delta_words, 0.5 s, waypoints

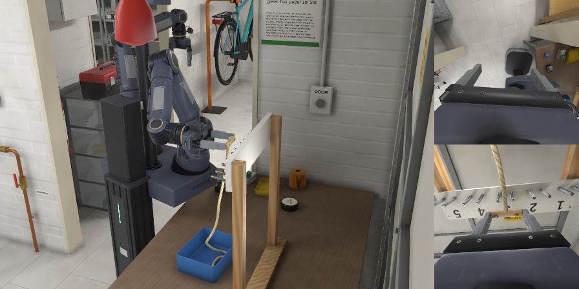R 17 531 1279, 93 2 -37, 37 0 93, 69. L -191 520 2293, 0 100 0, 76 0 -65, 110. Base. Camera 1012, -1 39 92, 100 2 0

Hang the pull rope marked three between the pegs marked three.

R right 35 down 8 near 14 tipaway 0 close 11 L right 0 B500500500
